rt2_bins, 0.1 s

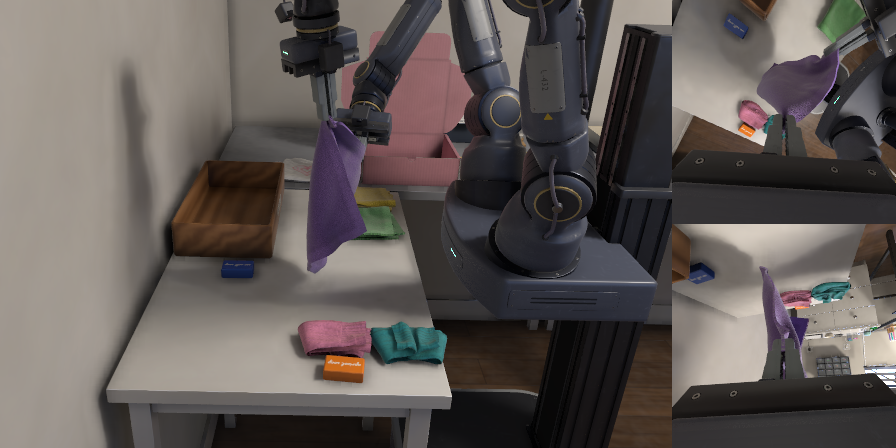R 378 5 978, 21 81 -54, -97 25 0, 3. L 431 144 1117, -13 -10 -99, -86 -49 17, 4. Base. Camera 440 1113 1371, -3 -91 -42, -100 2 3

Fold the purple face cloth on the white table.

0 126 125 134 117 131 131 247 124 132 123 130 129 131 241 128 128 128
